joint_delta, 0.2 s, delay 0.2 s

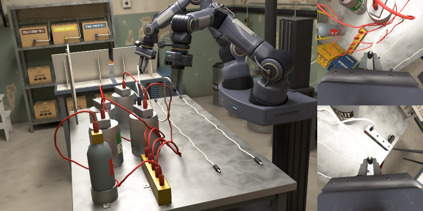R joints -11 27 -49 92 12 40 -83, 496 -452 1046, 30 -10 -95, 64 -72 28, 15. L joints -57 69 -106 95 -122 -76 79, 503 237 1115, 22 10 -97, -80 -55 -24, 15. Torso joints 580. Base. Camera 851 1438 1447, -21 -93 -31, -97 25 -7

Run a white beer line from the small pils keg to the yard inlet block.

R603524585402642529524485 L466495511437576472668485 B500500500
